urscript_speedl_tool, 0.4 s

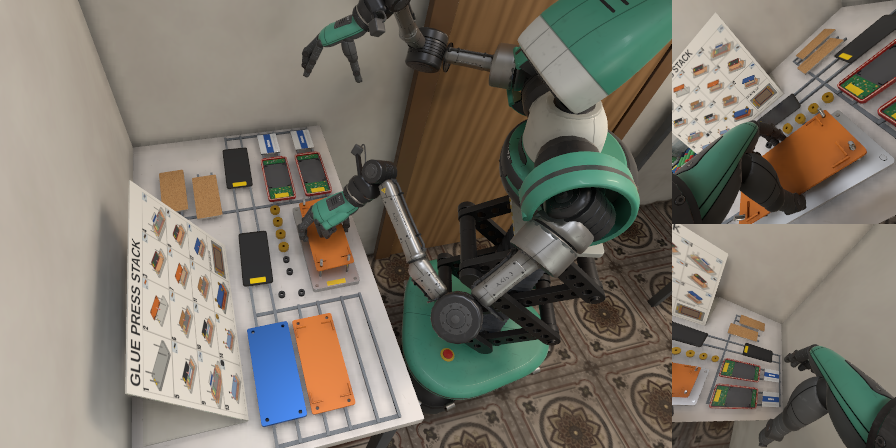R 32 616 916, 0 100 0, -99 0 14, 96, tips 15 -12 123, 21 106 124, 4 106 125, -13 107 122, -28 104 102. L 31 888 678, 0 100 -1, 97 0 24, 83, tips 16 1 124, 24 -97 125, 6 -97 125, -10 -43 56, -22 -42 51. Base. Camera 948, 5 78 62, 100 -6 0

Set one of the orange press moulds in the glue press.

speedl(in_tool([0.000, 0.000, 0.000, 0.00, 0.00, 0.00]), a=5) # right
rq_move(0) # right
set_thumb([0.000, 0.000, 0.000]) # right
set_index([0.000, 0.000, 0.000]) # right
set_middle([0.000, 0.000, 0.000]) # right
set_ring([0.000, 0.000, 0.000]) # right
set_little([0.000, 0.000, 0.000]) # right
speedl(in_tool([-0.001, 0.001, 0.025, 0.00, 0.00, 0.00]), a=5) # left
rq_move(76) # left
set_thumb([0.000, 0.004, 0.000]) # left
set_index([0.000, 0.000, 0.000]) # left
set_middle([0.000, 0.000, 0.000]) # left
set_ring([0.000, 0.000, 0.000]) # left
set_little([0.000, 0.000, 0.000]) # left
set_base([0.000, 0.000, 0.000])
